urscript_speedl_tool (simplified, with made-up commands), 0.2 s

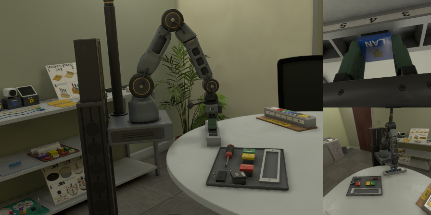R 211 419 1585, 1 100 0, 10 0 99, 42. Base. Camera 483, -1 20 98, 100 7 0

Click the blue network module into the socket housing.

speedl(in_tool([0.000, 0.000, 0.032, 0.00, 0.00, 0.00]), a=5)
rq_move(167)
set_base([0.000, 0.000, 0.00])
